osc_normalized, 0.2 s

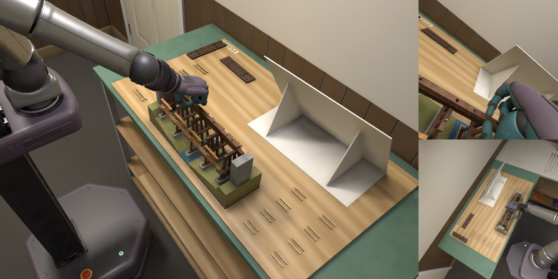R 423 -282 190, 12 -3 -99, 99 -9 13, 0, tips 18 35 106, 20 56 108, 7 45 62, -10 43 56, -22 41 51. Base. Camera 32 -906 861, 39 55 -74, 82 -58 0

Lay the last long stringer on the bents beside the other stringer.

[-0.029, -0.010, -0.072, 0.002, -0.003, 0.005, 1.00, 0.000, 0.000, 0.000, 0.000, 0.000, 0.000, 0.000, 0.000, 0.000, 0.000, 0.000, 0.000, 0.000, 0.000, 0.000, 0.000, 0.000, 0.000]
